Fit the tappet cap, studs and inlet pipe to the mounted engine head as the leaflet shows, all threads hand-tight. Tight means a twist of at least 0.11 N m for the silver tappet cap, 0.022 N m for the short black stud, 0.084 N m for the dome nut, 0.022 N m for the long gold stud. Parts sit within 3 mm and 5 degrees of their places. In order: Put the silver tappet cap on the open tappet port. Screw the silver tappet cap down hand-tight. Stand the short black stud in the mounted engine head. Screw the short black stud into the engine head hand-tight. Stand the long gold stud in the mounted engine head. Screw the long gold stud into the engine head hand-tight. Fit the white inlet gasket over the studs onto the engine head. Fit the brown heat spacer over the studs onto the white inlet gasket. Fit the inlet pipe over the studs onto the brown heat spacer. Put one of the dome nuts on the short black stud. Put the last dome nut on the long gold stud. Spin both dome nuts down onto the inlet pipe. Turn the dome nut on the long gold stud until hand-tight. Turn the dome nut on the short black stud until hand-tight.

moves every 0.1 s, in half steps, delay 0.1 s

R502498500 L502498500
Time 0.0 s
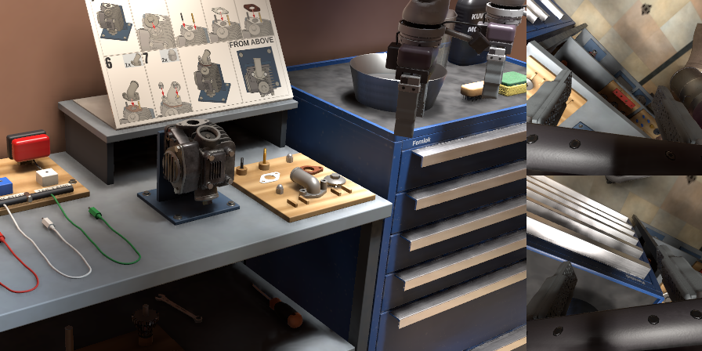C524 R617626653501600500469500405094e651508647 L563618576499600500469500405094e610509563

B502501496
B506505487
B513510473
B520516459
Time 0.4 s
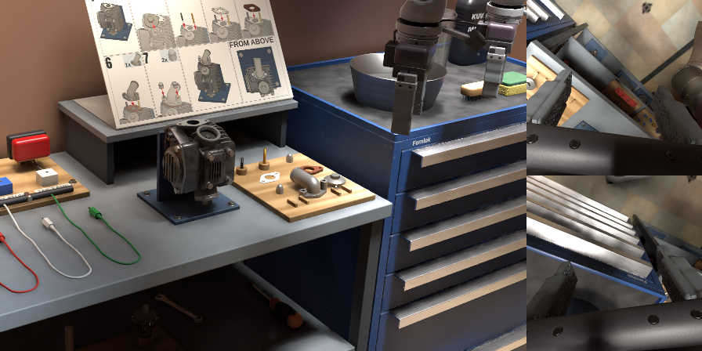C524 R618626655501600500466500406094e650508647 L561617579499600500466500406094e606509565

B527520447
B531523439
B536525431
B539527424
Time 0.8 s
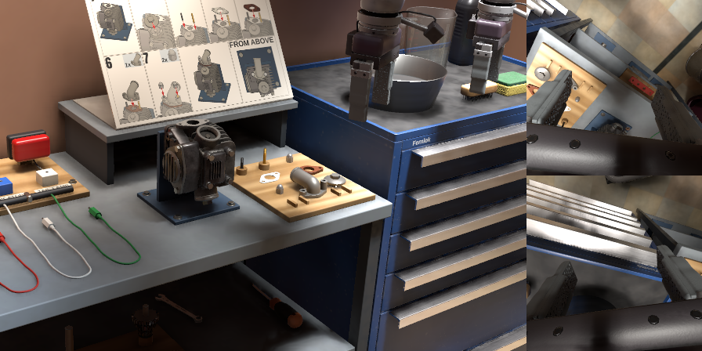C524 R613626659501600500450500413094e645508647 L545618595500600501450500413094e587509573

B540528421
B539528422
B537527426
B535525430
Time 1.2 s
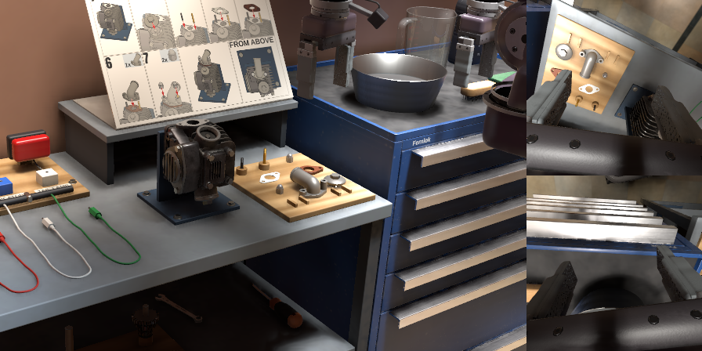C524 R610626668501600499432500427094e638508648 L529618620500600500432500427094e565509589

B531522439
B527519448
B520515460
B514510471
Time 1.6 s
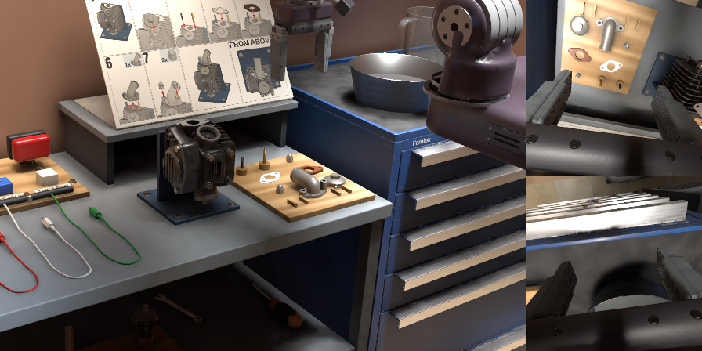C524 R609626674501600499421500438094e634508650 L521618640500600500421500438094e553509603

B506505486
hold
hold
hold
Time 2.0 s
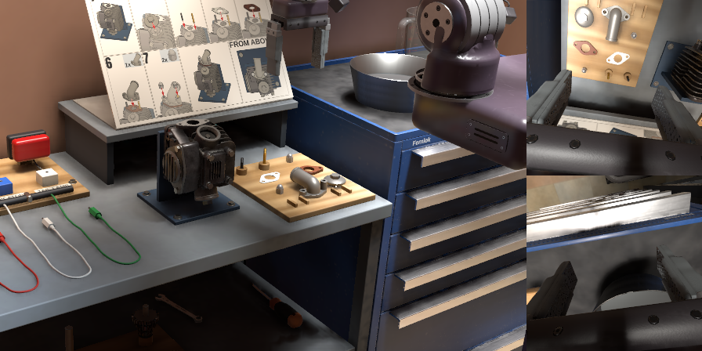C524 R610626674501600499420500440094e634508650 L521617642500600501420500440094e552509605

hold
hold
hold
hold
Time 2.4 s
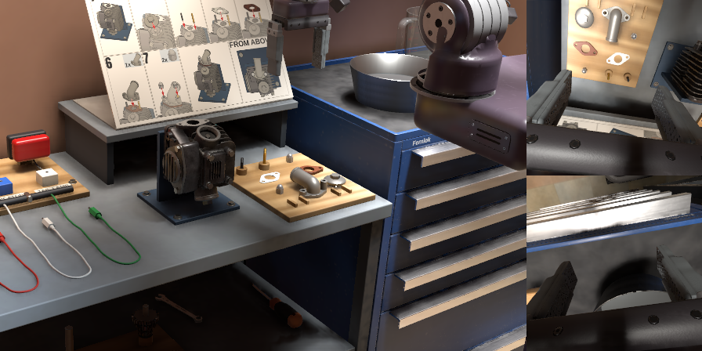C524 R610626674501600499420500440094e634508650 L521618643500600500420500440094e551509605

hold
L510494498500496500500
L518492500500490500500
L531506503500482500500
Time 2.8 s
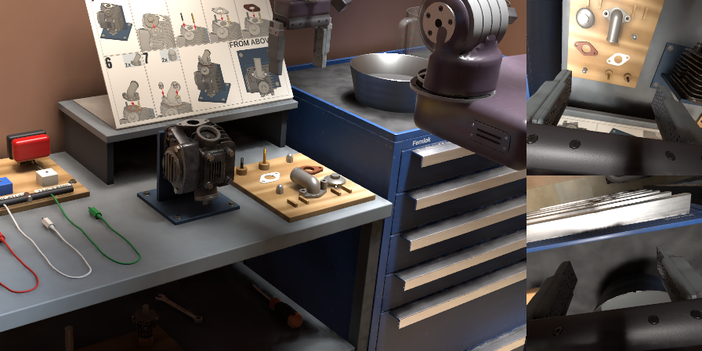C524 R610626674501600499420500440094e634508650 L523617643500600501422500438094e552509605

L546530504500470500500
L556554504500452500500
L562574505500436500500
L561588505500424500500
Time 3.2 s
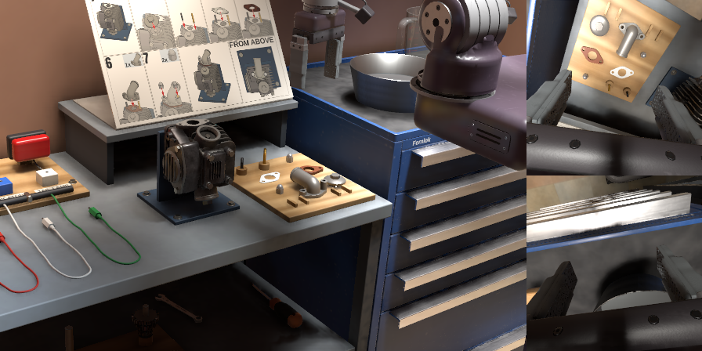C524 R610626674501600499420500440094e634508650 L533628644500600500446500416094e554512611

L554596502500418500500
L543600501500422500500
L533598501502430502500
L520586500502446502500
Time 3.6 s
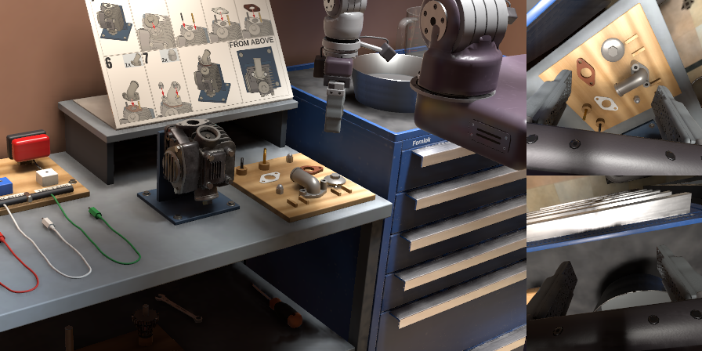C524 R610626674501600499420500440094e634508650 L542648645500600499499499400094e553525624

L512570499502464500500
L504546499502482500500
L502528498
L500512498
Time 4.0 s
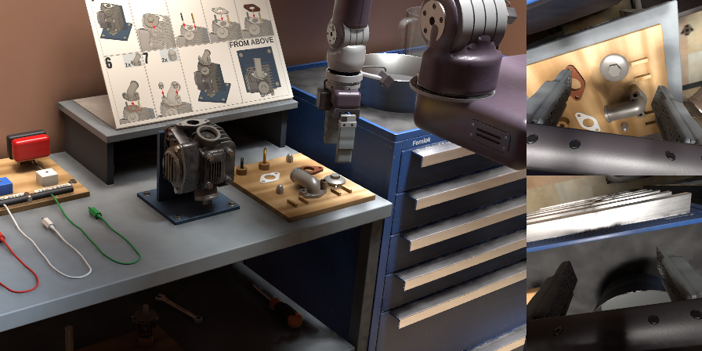C524 R610626674501600499420500440094e634508650 L544660645500600500516500401094e551535629

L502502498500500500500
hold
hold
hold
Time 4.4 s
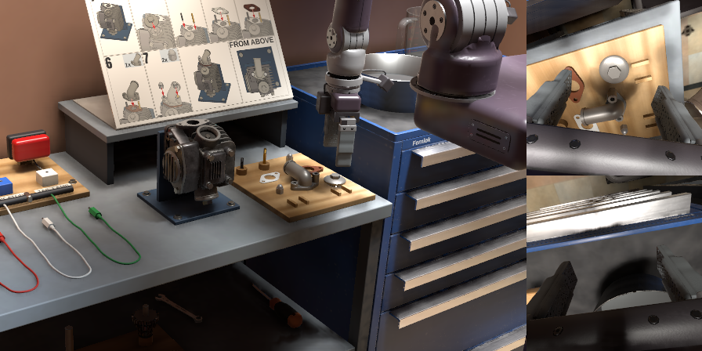C524 R610626674501600499420500440094e634508650 L544660645500600500516500401094e551535629

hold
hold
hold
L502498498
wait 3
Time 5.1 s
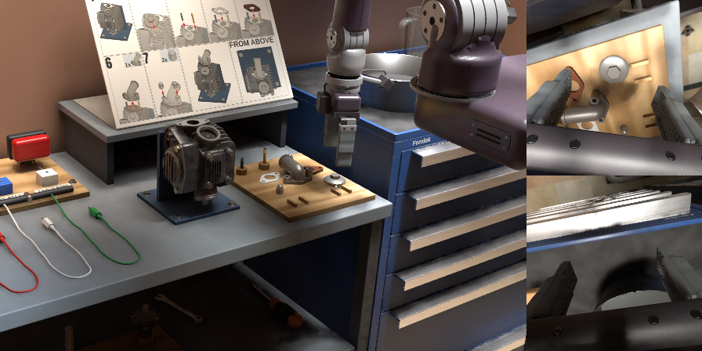C524 R610626674501600499420500440094e634508650 L544660645500600500516500401094e551535629

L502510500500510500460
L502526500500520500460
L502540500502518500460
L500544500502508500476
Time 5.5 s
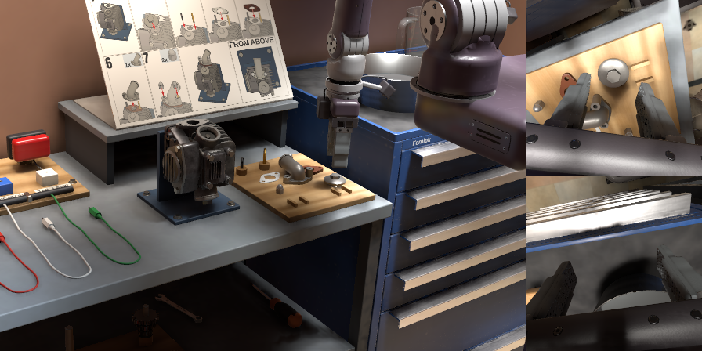C524 R610626674501600499420500440094e634508650 L544665645500600500506500400040e550539631

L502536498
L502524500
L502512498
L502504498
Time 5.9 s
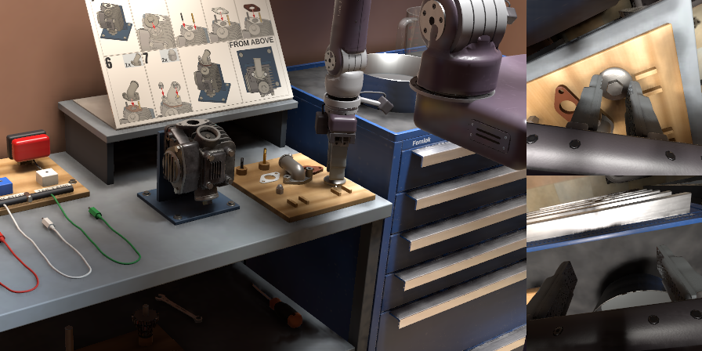C524 R610626674501600499420500440094e634508650 L544671645500600500505500400030e549545634

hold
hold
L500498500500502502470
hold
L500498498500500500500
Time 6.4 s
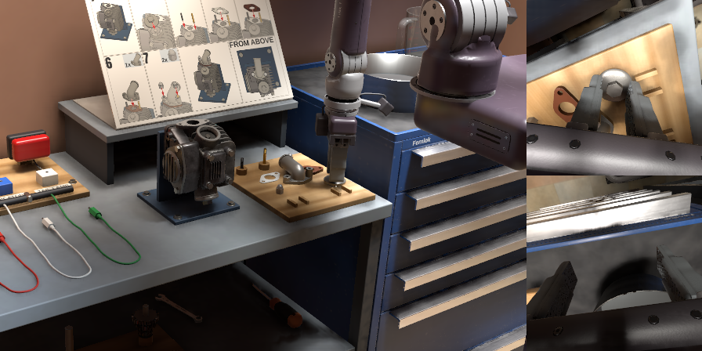C524 R610626674501600499420500440094e634508650 L544671645500600500505500400016e549545634

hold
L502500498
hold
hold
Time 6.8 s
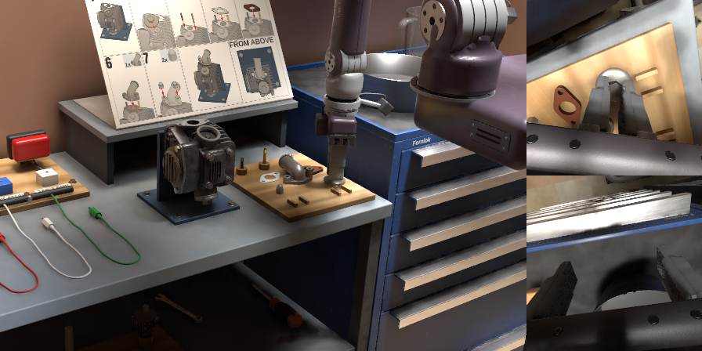C524 R610626674501600499420500440094e634508650 L544671645500600500505500400016e549545634

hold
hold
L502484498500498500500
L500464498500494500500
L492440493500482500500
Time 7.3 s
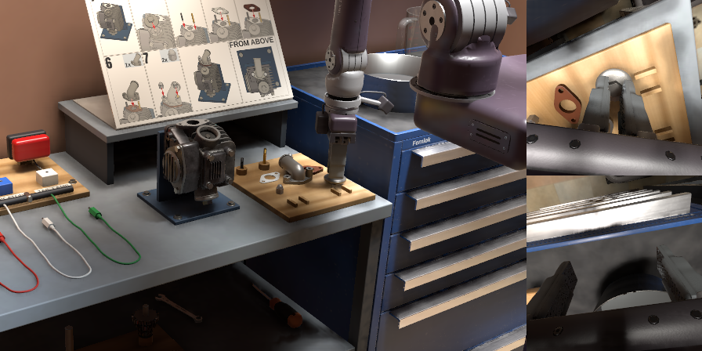C524 R610626674501600499420500440094e634508650 L544668645500600500507500400016e550542632

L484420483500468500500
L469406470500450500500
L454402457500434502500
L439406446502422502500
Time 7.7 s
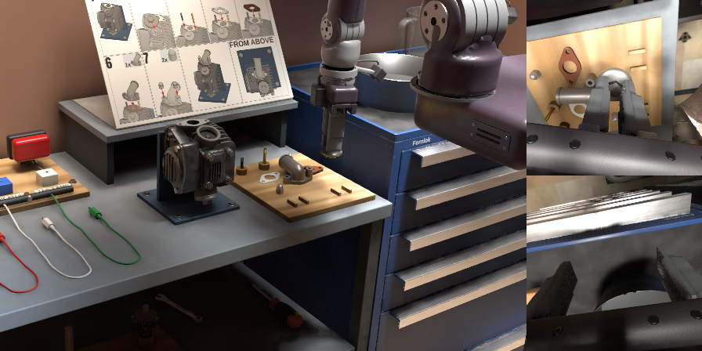C524 R610626674501600499420500440094e634508650 L538650640500600501539502408016e549526621

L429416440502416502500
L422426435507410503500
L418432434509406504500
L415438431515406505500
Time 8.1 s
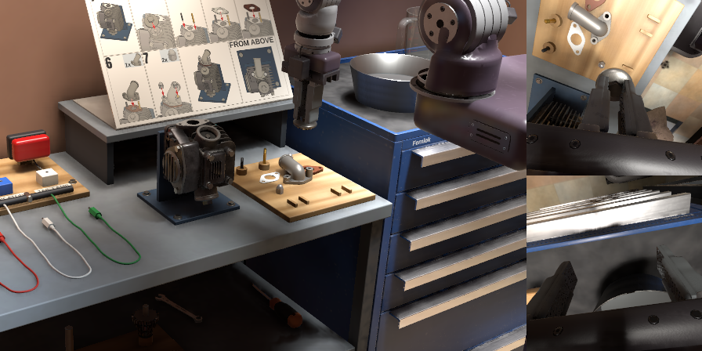C524 R610626674501600499420500440094e634508650 L522634627497600506586506450016e546514603

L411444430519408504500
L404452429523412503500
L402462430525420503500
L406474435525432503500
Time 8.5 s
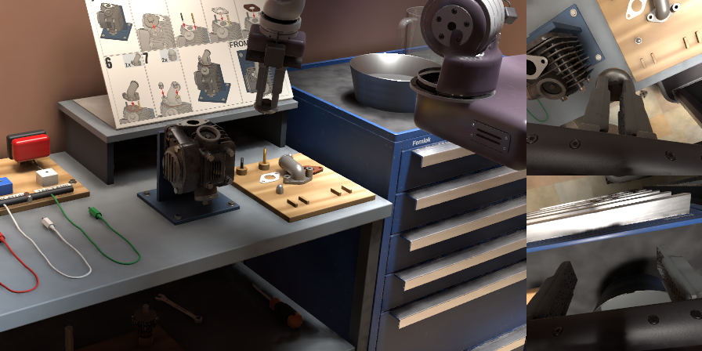C524 R610626674501600499420500440094e634508650 L502624613489598519599510510016e544509587

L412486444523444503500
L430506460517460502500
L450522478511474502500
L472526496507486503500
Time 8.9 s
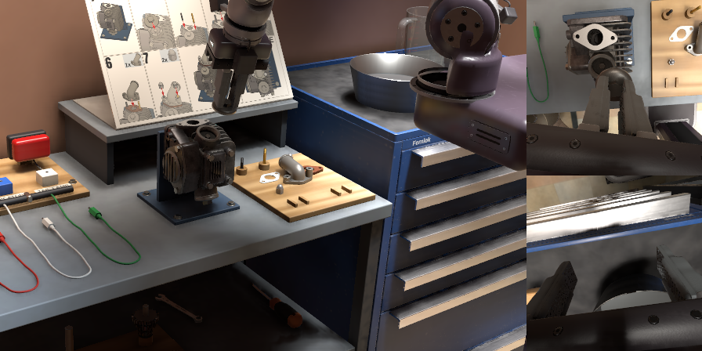C524 R610626674501600499420500440094e634508650 L487625604481595527591506541016e537513581

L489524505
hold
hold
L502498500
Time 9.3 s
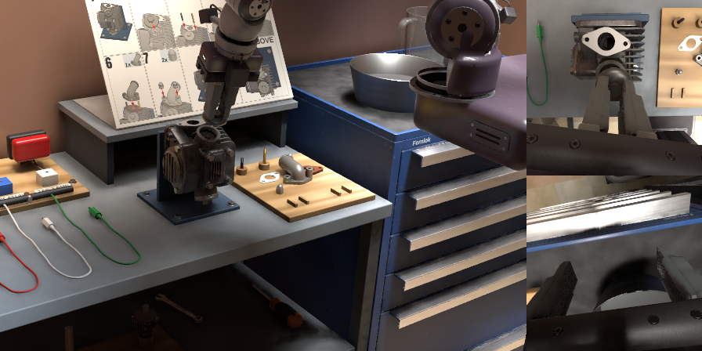C524 R610626674501600499420500440094e634508650 L486628605480594527590507543016e536516581

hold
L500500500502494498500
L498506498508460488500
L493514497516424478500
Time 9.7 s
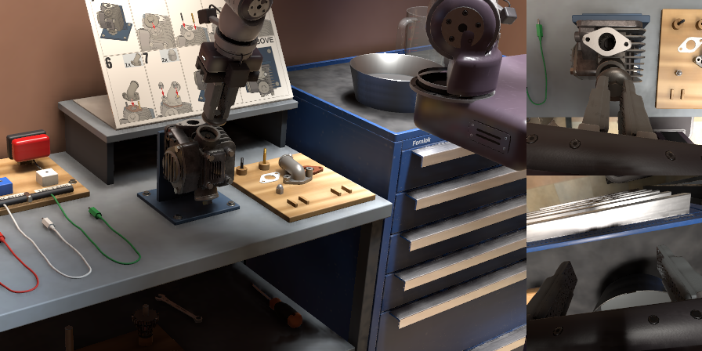C524 R610626674501600499420500440094e634508650 L485629605480594527585503553016e534516581

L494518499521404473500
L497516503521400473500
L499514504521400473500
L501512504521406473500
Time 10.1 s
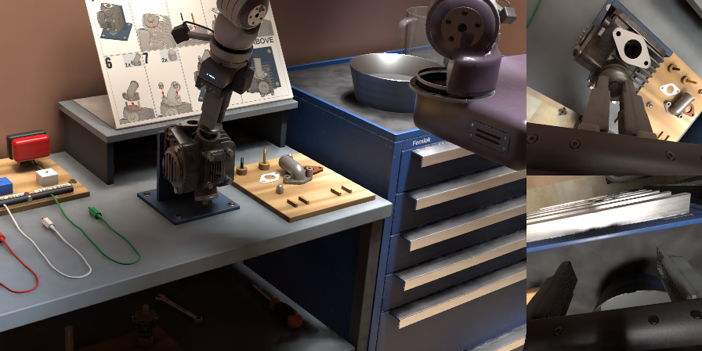C524 R610626674501600499420500440094e634508650 L484633605480594527529479593016e529518582

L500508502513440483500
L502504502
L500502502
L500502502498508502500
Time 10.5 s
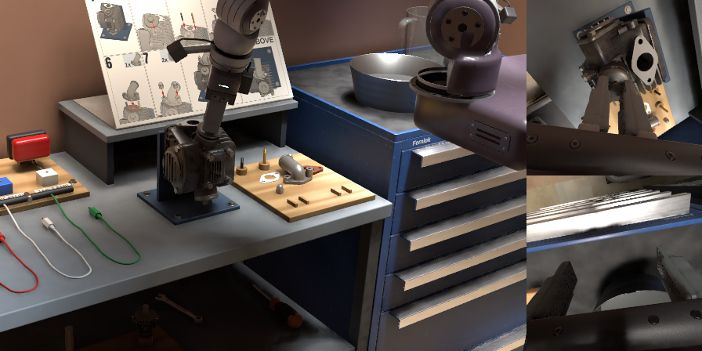C524 R610626674501600499420500440094e634508650 L484634606480594528501472596016e527519583

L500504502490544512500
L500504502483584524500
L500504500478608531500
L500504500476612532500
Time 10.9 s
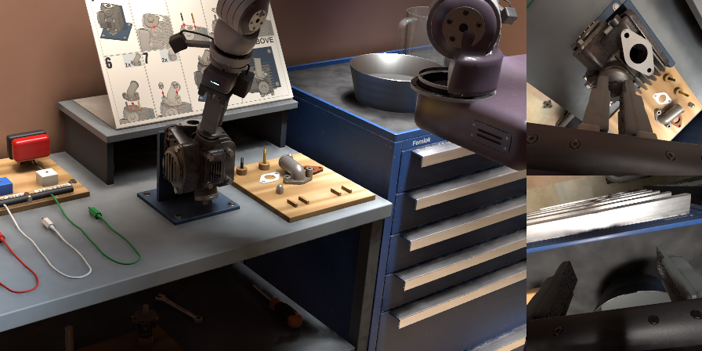C524 R610626674501600499420500440094e634508650 L484634606480594528550486585016e529520583

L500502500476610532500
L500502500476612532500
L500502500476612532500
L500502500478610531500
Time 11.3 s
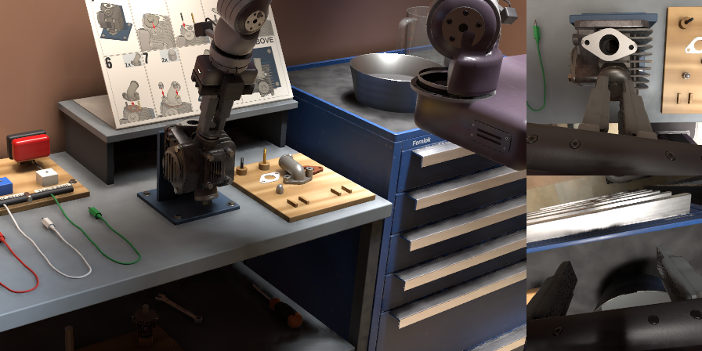C524 R610626674501600499420500440094e634508650 L484634606480594527596514525016e532522582

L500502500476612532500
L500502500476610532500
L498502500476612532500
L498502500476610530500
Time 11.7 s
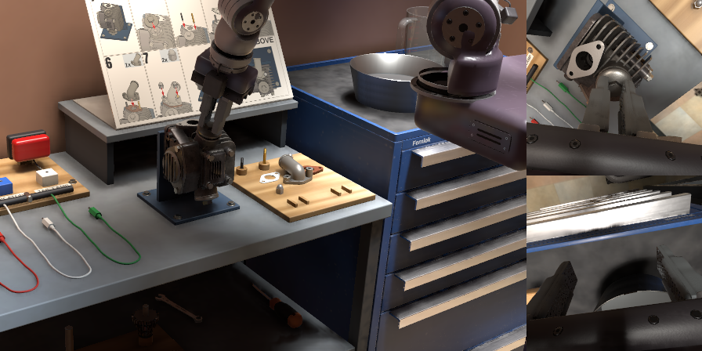C524 R610626674501600499420500440094e634508650 L484634606479594527579533447016e536524581

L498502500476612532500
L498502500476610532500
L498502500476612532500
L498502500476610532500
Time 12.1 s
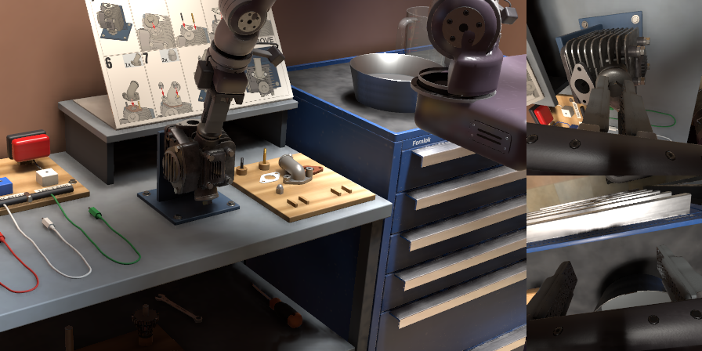C524 R610626674501600499420500440094e634508650 L484634606480594527509530405016e540527580

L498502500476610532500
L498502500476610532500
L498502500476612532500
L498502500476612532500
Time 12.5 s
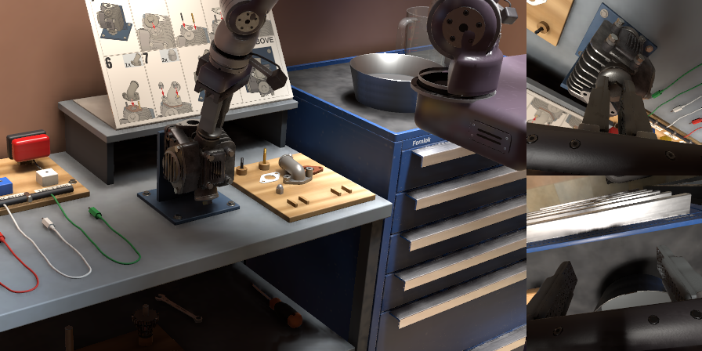C524 R610626674501600499420500440094e634508650 L484634606480594527433507426016e543531580

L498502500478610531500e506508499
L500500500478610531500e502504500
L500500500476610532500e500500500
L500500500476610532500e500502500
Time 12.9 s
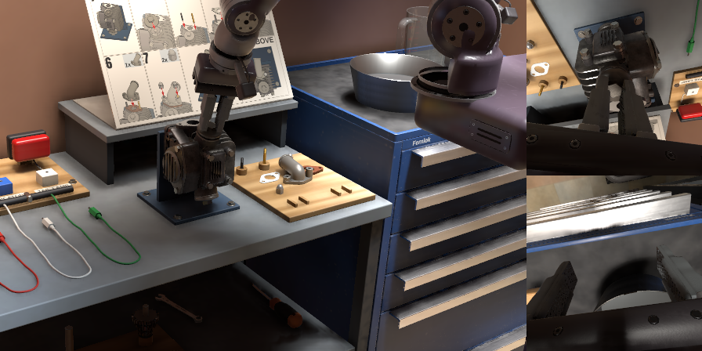C524 R610626674501600499420500440094e634508650 L484634606480594528402480496016e544532580

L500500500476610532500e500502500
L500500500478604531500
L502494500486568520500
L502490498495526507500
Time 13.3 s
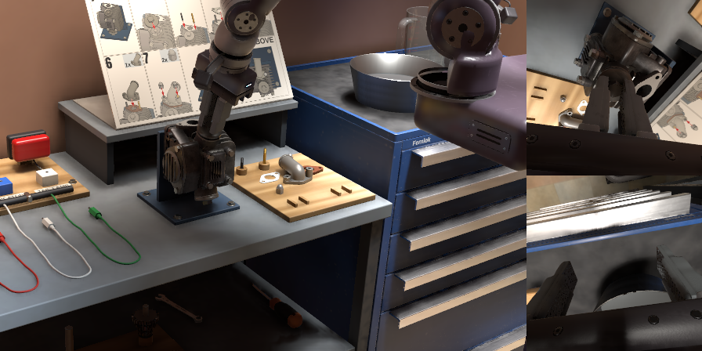C524 R610626674501600499420500440094e634508650 L484634606480594527427467560016e545532579

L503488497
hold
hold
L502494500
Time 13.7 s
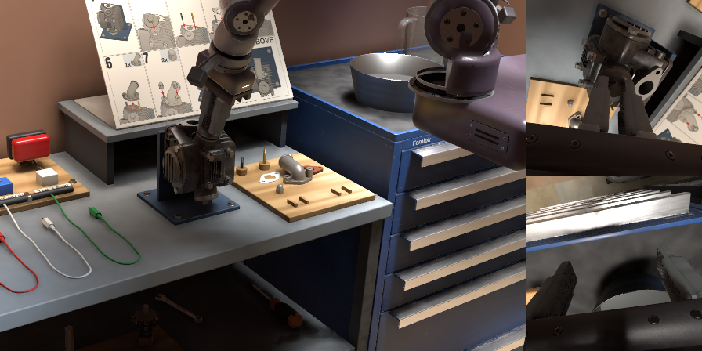C524 R610626674501600499420500440094e634508650 L484634606480594528428467561016e545532579

L500498500500500500510
L500500500
hold
hold
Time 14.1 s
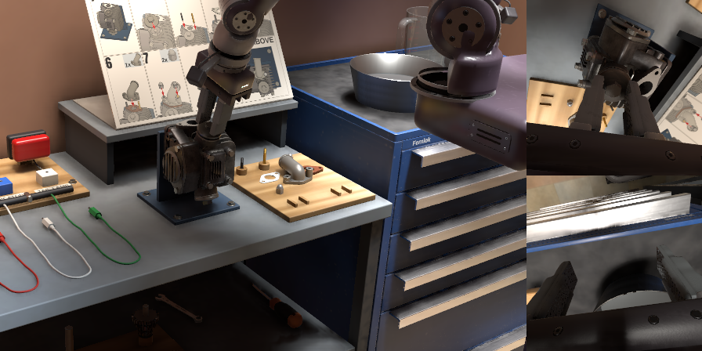C524 R610626674501600499420500440094e634508650 L483634606480594528428467562026e544533579

L502498500502492500500
L504496499510454488500
L504496499519412475500
L502498498524392468500
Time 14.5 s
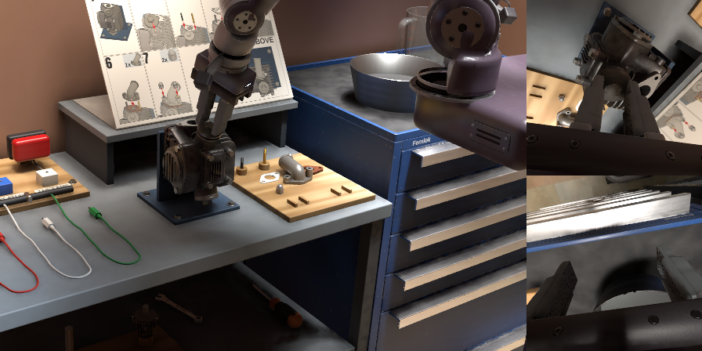C524 R610626674501600499420500440094e634508650 L484634606480594528410471534026e544531580

L502498498524386468500
L502498500524388468500
L502498502523388466500
L502498500523386466500
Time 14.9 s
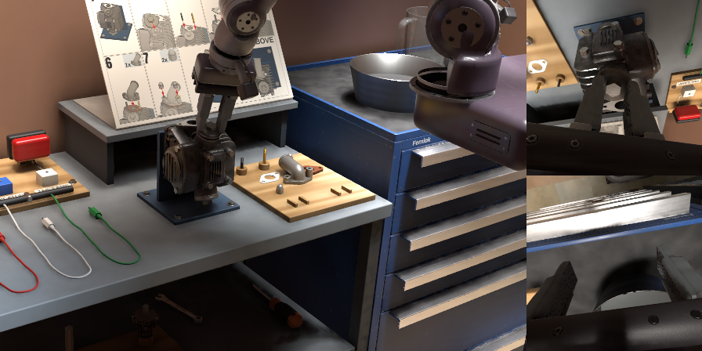C524 R610626674501600499420500440094e634508650 L483634606480594528412495452026e540528580

L504498499524388468500
L502498500524388468500
L502498500524386468500
L502498500524384468500
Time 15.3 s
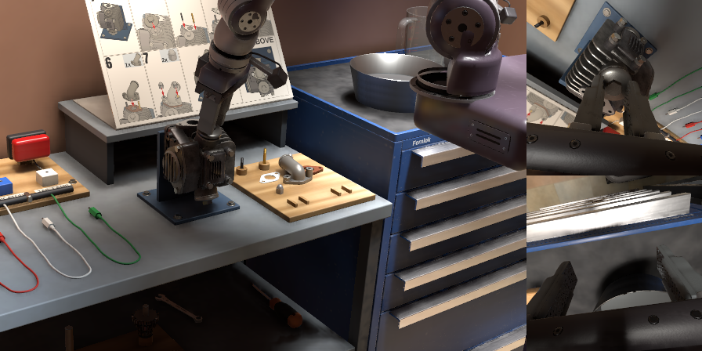C524 R610626674501600499420500440094e634508650 L483634606479594527477522405026e537525581

L504498499526386468500
L502498500526388468500
L502498500524388468500
L502498500523388466500
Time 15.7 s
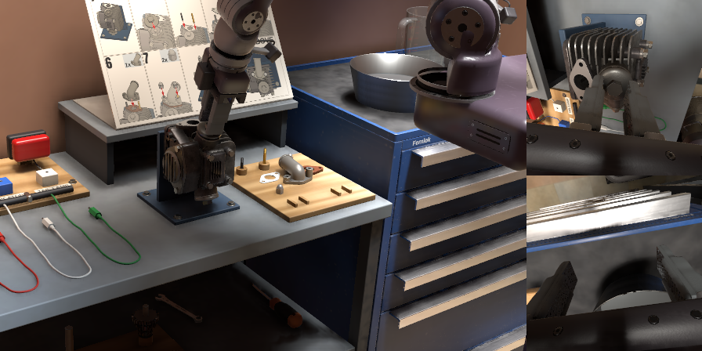C524 R610626674501600499420500440094e634508650 L483634606480594527558534426026e533522582

L502498500524386468500
L502498500524386468500
L504498499526386468500
L502496500526388468500
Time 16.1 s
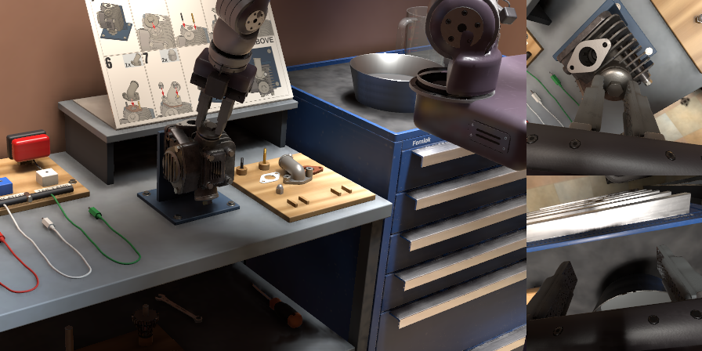C524 R610626674501600499420500440094e634508650 L483634606480594527598521500026e529520582

L502496500524388468500
L502498500524386468500
L502498500524388468500
L502500500523388466500
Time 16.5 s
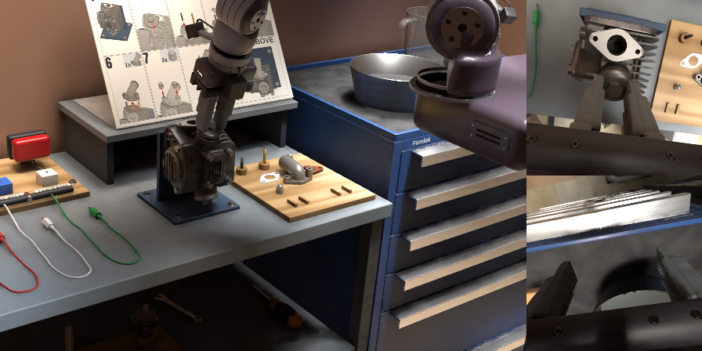C524 R610626674501600499420500440094e634508650 L483634606480594528568493573026e527518583

L502500500522394469474
L502500502514432480500
L502498500505474493500
hold
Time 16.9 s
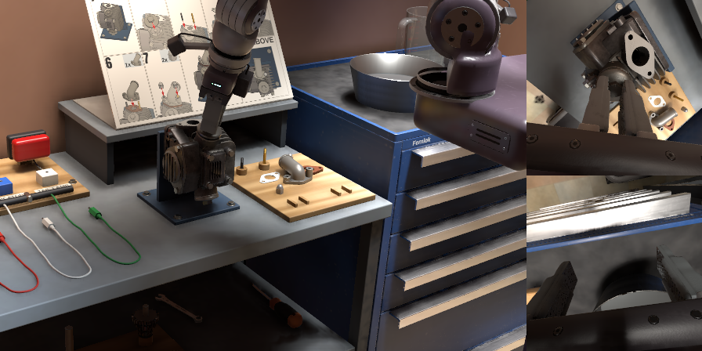C524 R610626674501600499420500440094e634508650 L483634606481594528521476595016e525518583

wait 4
L502498502
hold
hold
L502498502491546514500
L502498502481592527500
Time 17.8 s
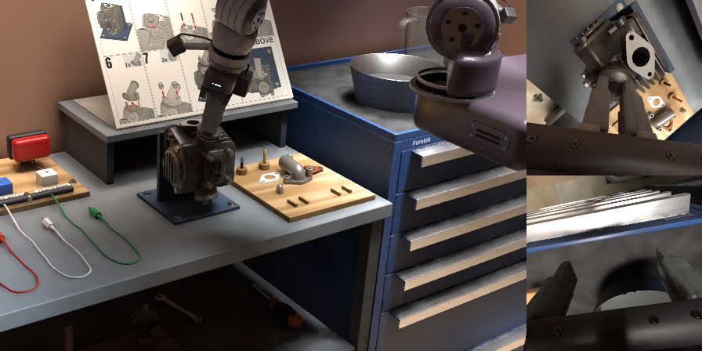C524 R610626674501600499420500440094e634508650 L483634606481594528525477594016e525518583

L502498502477612534500
L502498502477614534500
L502498502477614534500
L502498500478614531500
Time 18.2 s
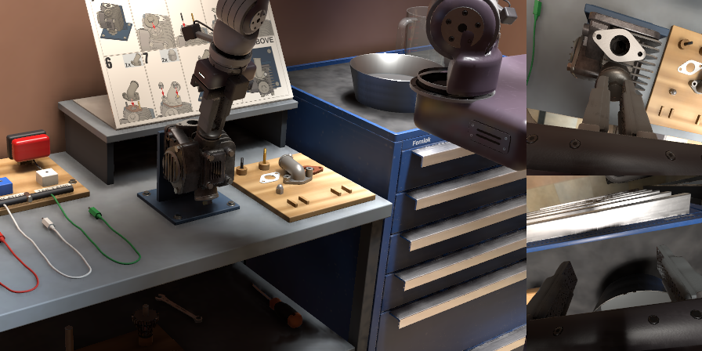C524 R610626674501600499420500440094e634508650 L483634606480594527587505548016e528519583

L502498500478614531500
L502498500476614532500
L502498500477614534500
L502498500476612532500e512508497
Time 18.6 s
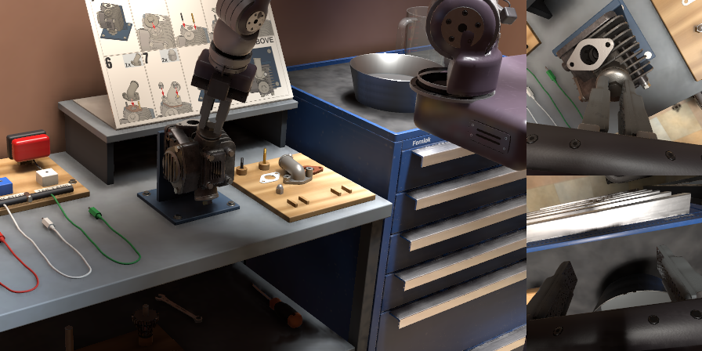C524 R610626674501600499420500440094e634508650 L484634606480594527590529467016e531521582

L500498500476612532500
L500498500476612532500
L500498500477614534500
L500498500477614534500
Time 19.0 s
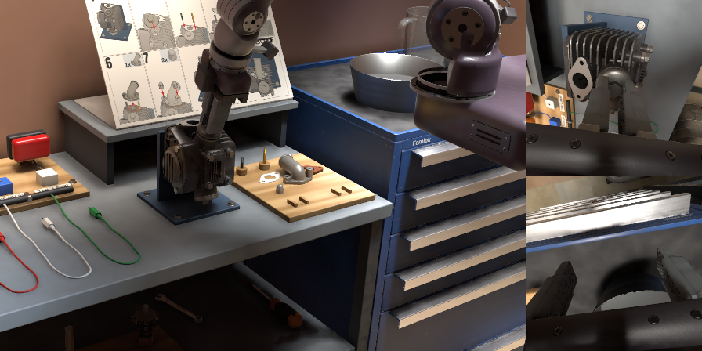C524 R610626674501600499420500440094e634508650 L484635606480594527529532410016e534523582

L500498502476614532500
L500498502476614532500
L500498502478612531500
L500498502479612533500
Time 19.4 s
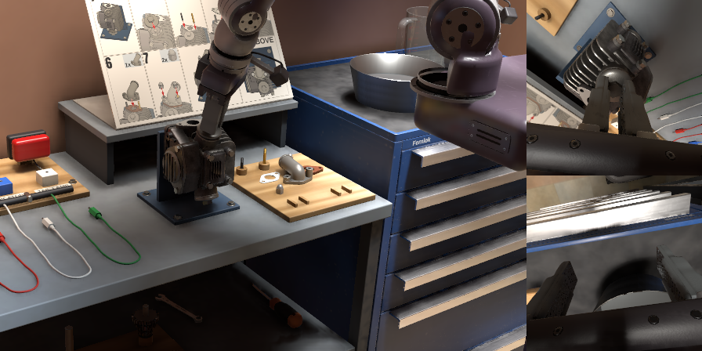C524 R610626674501600499420500440094e634508650 L484635606480594527446513417016e538527581

L500498502477612534500
L500498502477612534500
L500498502477614534500
L500500502476614532500
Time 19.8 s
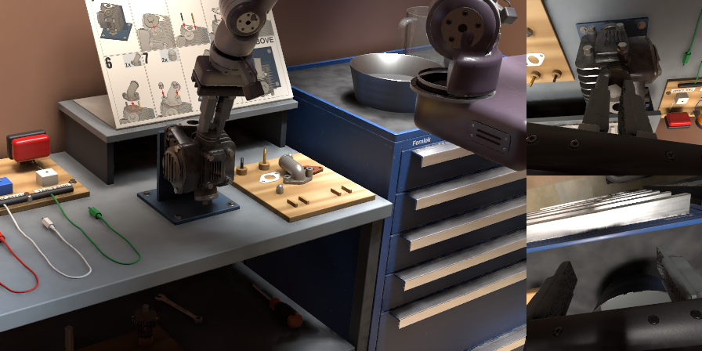C524 R610626674501600499420500440094e634508650 L484635606480594528403484482016e542530580

L500500502476614532500
L500500502478606531510
L500500502488568519500
L502500502495528507500
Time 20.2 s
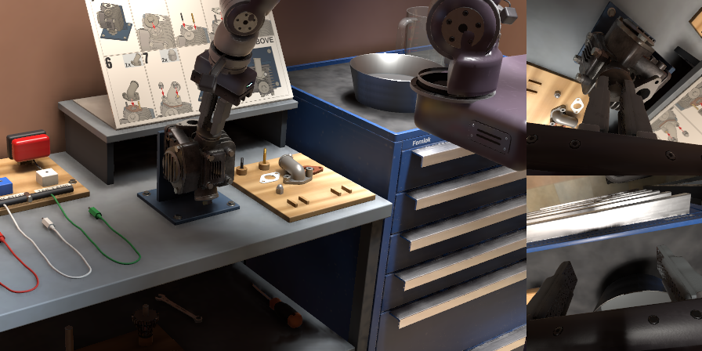C524 R610626674501600499420500440094e634508650 L484635606480594527425467557026e545533580

L502498500
hold
hold
hold
L504496499510454488500
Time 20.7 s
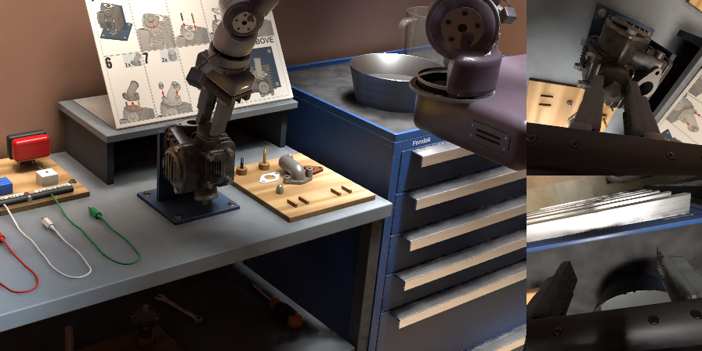C524 R610626674501600499420500440094e634508650 L483635606480594528429467562026e545533579

L504496499519408473500
L502496500524388468500
L502498500524386468500
L502498500524386468500
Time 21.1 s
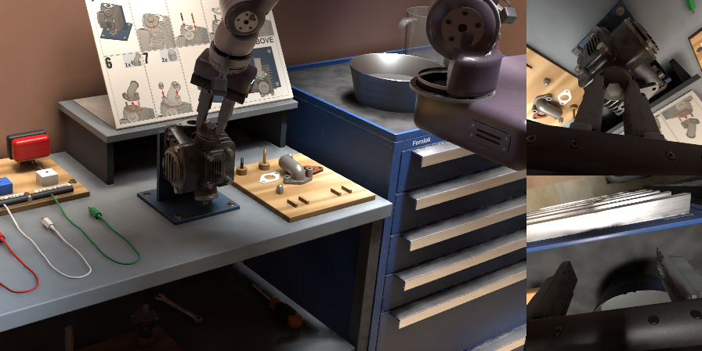C524 R610626674501600499420500440094e634508650 L484634606480594528403478503026e542530580

L502498500525386466500
L502498500524388468500
L502498500524388468500
L502498500524386468500
